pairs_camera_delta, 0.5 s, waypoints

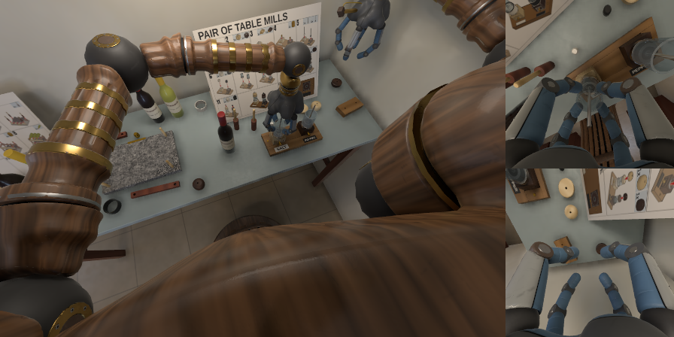R 399 -482 761, 0 39 92, 57 -76 32, 63, tips 0 -41 179, 41 0 179, 0 41 178, -41 0 179. L 112 -180 759, -1 39 92, 86 -46 20, 45, tips 0 31 179, 32 -1 178, 0 -33 179, -33 0 179. Base. Camera 1619, 0 -38 -92

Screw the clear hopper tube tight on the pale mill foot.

R: position x=+0 y=+0 z=+1 grip=-1 thumb thumb_x=+0 thumb_y=+0 thumb_z=+0 index index_x=+0 index_y=+0 index_z=+0 middle middle_x=+1 middle_y=+0 middle_z=+0 ring ring_x=+0 ring_y=+0 ring_z=+0 | L: position x=+0 y=+0 z=-1 rotation rx=+0.2 ry=-10.4 rz=-24.9 grip=+3 thumb thumb_x=+0 thumb_y=+2 thumb_z=+0 index index_x=+2 index_y=+0 index_z=+0 middle middle_x=+0 middle_y=-2 middle_z=+0 ring ring_x=-2 ring_y=+0 ring_z=+0 | base forward=+0 left=+0 turn_left=+0.0
